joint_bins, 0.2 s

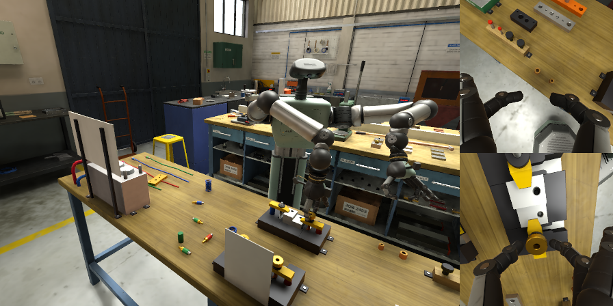R joints 113 -3 -128 68 -60 35 20, 615 2 112, 0 0 -100, -81 59 0, 43, tips 0 -31 145, 23 102 129, 0 29 147, -23 98 133. L joints 123 65 -119 120 -65 -16 -126, 588 334 189, 57 2 -82, 4 -100 0, 39, tips 0 30 129, 23 -101 131, 0 -28 131, -23 -103 129. Torso joints 718. Base. Camera 1435 -231 655, -93 -11 -35, -12 99 2

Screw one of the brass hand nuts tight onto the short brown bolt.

130 127 125 129 131 130 50 87 128 128 128 128 128 128 128 128 128 128 128 128 128 128 128 128 128 128 128 81 128 128 128 128 128 128 128 128 128 128 128 128 128 128 128 128
